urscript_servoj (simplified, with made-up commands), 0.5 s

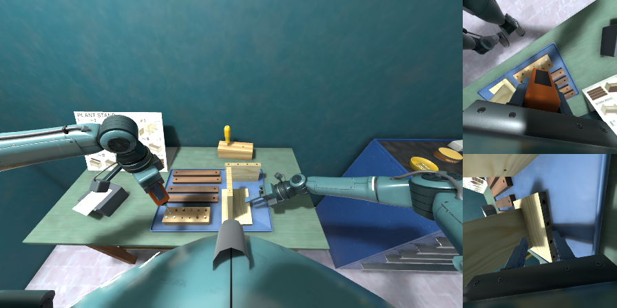R joints 62 41 -109 83 145 -29 168, 422 -86 46, 0 77 -63, 4 -63 -77, 50. L joints 88 60 -96 127 85 -85 22, 357 223 245, 0 0 -100, 71 71 0, 42. Torso joints 494. Base. Head 0 45. Camera 111 0 644, 71 0 -71, 0 -100 0
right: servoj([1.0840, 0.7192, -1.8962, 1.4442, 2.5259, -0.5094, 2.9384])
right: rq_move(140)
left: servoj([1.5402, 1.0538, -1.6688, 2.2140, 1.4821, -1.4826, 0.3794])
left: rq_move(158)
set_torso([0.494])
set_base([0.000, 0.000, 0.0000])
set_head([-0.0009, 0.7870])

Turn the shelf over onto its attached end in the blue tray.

right: servoj([1.1174, 0.8291, -1.7862, 1.5778, 2.2992, -0.5988, 2.4415])
left: rq_move(181)
set_base([0.000, 0.000, 0.0003])
